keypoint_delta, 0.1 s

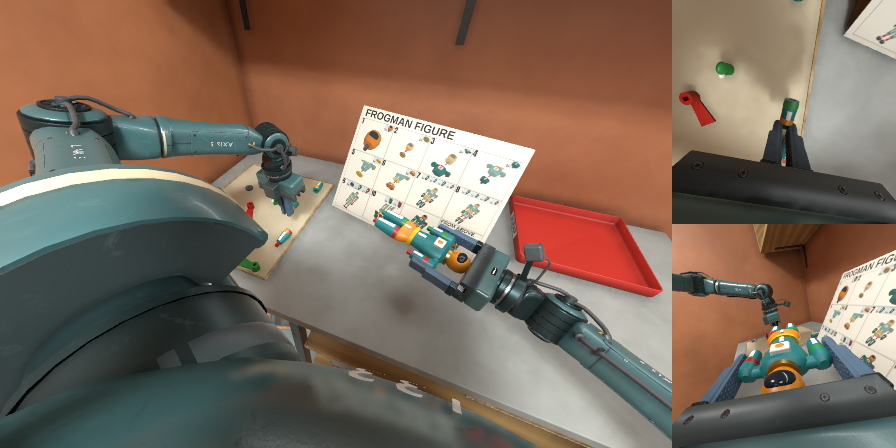R 180 371 324, -75 -6 66, 66 0 75, 102. L -132 462 533, 3 100 7, 86 1 -51, 7. Base. Head 47 44. Camera 526, 0 69 72, 100 0 0

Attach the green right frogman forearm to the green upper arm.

R500500500507499507494499492 L547464500489500498508499500 B500500500
